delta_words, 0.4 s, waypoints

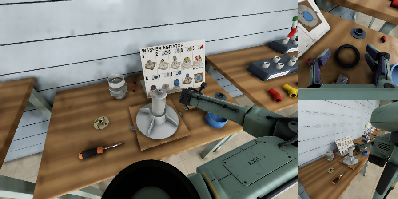R 340 572 517, 66 57 49, 66 -12 -74, 96. Base. Head 2 49. Camera 607, 0 75 66, 100 0 0

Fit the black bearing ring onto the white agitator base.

R right 7 down 13 away 6 tipaway 0 B500500500
